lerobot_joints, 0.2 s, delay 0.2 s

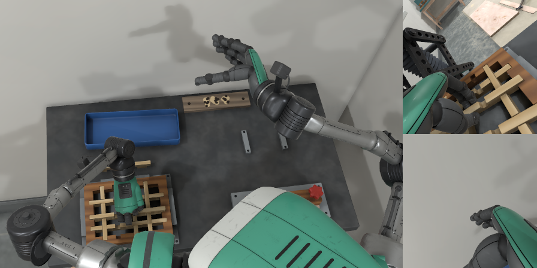R joints 103 24 -58 113 -127 72 -43, 437 125 608, 23 94 -25, 97 -25 -7, 96, tips 15 -12 123, 21 106 124, 4 106 125, -13 107 122, -28 104 102. L joints 47 65 -65 99 97 -101 -137, 312 313 34, -1 -5 -100, 97 22 -3, 8, tips 15 -36 125, 24 -58 125, 6 -58 125, -10 -43 56, -22 -42 51. Torso joints 301. Base. Camera -225 154 1459, 50 -2 -87, 7 -100 6
{"right_j1.pos": 103.1, "right_j2.pos": 24.2, "right_j3.pos": -57.5, "right_j4.pos": 113.0, "right_j5.pos": -127.1, "right_j6.pos": 71.6, "right_j7.pos": -43.1, "right_grip.pos": 100, "right_thumb_x.pos": 15.0, "right_thumb_y.pos": -12.0, "right_thumb_z.pos": 123.1, "right_index_x.pos": 21.1, "right_index_y.pos": 105.6, "right_index_z.pos": 124.2, "right_middle_x.pos": 4.0, "right_middle_y.pos": 106.3, "right_middle_z.pos": 125.3, "right_ring_x.pos": -12.5, "right_ring_y.pos": 106.7, "right_ring_z.pos": 121.6, "right_little_x.pos": -28.1, "right_little_y.pos": 104.4, "right_little_z.pos": 102.2, "left_j1.pos": 47.3, "left_j2.pos": 65.1, "left_j3.pos": -65.4, "left_j4.pos": 98.5, "left_j5.pos": 97.1, "left_j6.pos": -101.1, "left_j7.pos": -136.9, "left_grip.pos": 8, "left_thumb_x.pos": 15.1, "left_thumb_y.pos": -35.6, "left_thumb_z.pos": 125.0, "left_index_x.pos": 23.9, "left_index_y.pos": -58.3, "left_index_z.pos": 125.2, "left_middle_x.pos": 6.2, "left_middle_y.pos": -58.4, "left_middle_z.pos": 125.1, "left_ring_x.pos": -9.8, "left_ring_y.pos": -43.0, "left_ring_z.pos": 55.8, "left_little_x.pos": -22.0, "left_little_y.pos": -41.6, "left_little_z.pos": 51.3, "t1.pos": 300.8, "forward.pos": 0.0, "left.pos": 0.0, "turn_left.pos": 0.0}

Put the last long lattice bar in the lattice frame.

{"right_j1.pos": 103.1, "right_j2.pos": 24.2, "right_j3.pos": -57.6, "right_j4.pos": 112.9, "right_j5.pos": -127.1, "right_j6.pos": 71.6, "right_j7.pos": -43.1, "right_grip.pos": 100, "right_thumb_x.pos": 14.9, "right_thumb_y.pos": -12.0, "right_thumb_z.pos": 123.1, "right_index_x.pos": 21.1, "right_index_y.pos": 105.6, "right_index_z.pos": 124.3, "right_middle_x.pos": 3.9, "right_middle_y.pos": 106.3, "right_middle_z.pos": 125.3, "right_ring_x.pos": -12.6, "right_ring_y.pos": 106.7, "right_ring_z.pos": 121.6, "right_little_x.pos": -28.1, "right_little_y.pos": 104.3, "right_little_z.pos": 102.2, "left_j1.pos": 47.2, "left_j2.pos": 64.9, "left_j3.pos": -65.4, "left_j4.pos": 98.2, "left_j5.pos": 97.0, "left_j6.pos": -101.0, "left_j7.pos": -137.1, "left_grip.pos": 6, "left_thumb_x.pos": 15.1, "left_thumb_y.pos": -35.9, "left_thumb_z.pos": 125.0, "left_index_x.pos": 23.9, "left_index_y.pos": -58.3, "left_index_z.pos": 125.3, "left_middle_x.pos": 6.2, "left_middle_y.pos": -58.4, "left_middle_z.pos": 125.1, "left_ring_x.pos": -9.9, "left_ring_y.pos": -43.2, "left_ring_z.pos": 55.5, "left_little_x.pos": -21.5, "left_little_y.pos": -41.2, "left_little_z.pos": 51.7, "t1.pos": 300.8, "forward.pos": -0.1, "left.pos": 0.0, "turn_left.pos": 0.0}
